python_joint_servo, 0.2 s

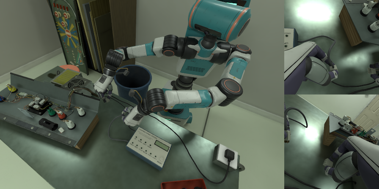R joints -11 62 49 126 56 -84 41, 459 -490 53, 10 6 -99, 87 -48 6, 0, tips 15 34 122, 16 61 122, 7 32 70, -8 28 64, -17 31 57. L joints 104 -18 -84 54 93 -61 81, 526 -373 55, -58 -55 -61, -80 21 57, 0, tips 15 -38 122, 16 -60 122, 7 -33 70, -8 -29 64, -17 -31 56. Torso joints 135. Camera 870 -252 601, -66 -8 -75, -18 98 6
right.servo_j([-0.187, 1.084, 0.859, 2.198, 0.975, -1.466, 0.719])
right.gripper.move(0.000)
right.move_thumb(0.015, 0.034, 0.122)
right.move_index(0.016, 0.061, 0.122)
right.move_middle(0.007, 0.032, 0.070)
right.move_ring(-0.008, 0.028, 0.064)
right.move_little(-0.017, 0.031, 0.057)
left.servo_j([1.808, -0.323, -1.469, 0.942, 1.629, -1.061, 1.407])
left.gripper.move(0.000)
left.move_thumb(0.015, -0.038, 0.122)
left.move_index(0.016, -0.060, 0.122)
left.move_middle(0.007, -0.033, 0.070)
left.move_ring(-0.008, -0.029, 0.064)
left.move_little(-0.017, -0.031, 0.056)
torso.move(0.135)

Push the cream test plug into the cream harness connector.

right.servo_j([-0.181, 1.103, 0.843, 2.219, 0.953, -1.476, 0.763])
right.move_thumb(0.017, 0.053, 0.114)
right.move_index(0.019, 0.044, 0.116)
right.move_middle(0.007, 0.032, 0.071)
right.move_ring(-0.008, 0.028, 0.063)
left.servo_j([1.792, -0.310, -1.462, 0.960, 1.652, -1.047, 1.540])
left.gripper.move(0.001)
left.move_thumb(0.017, -0.058, 0.114)
left.move_index(0.019, -0.041, 0.116)
left.move_ring(-0.008, -0.029, 0.063)
left.move_little(-0.016, -0.031, 0.058)
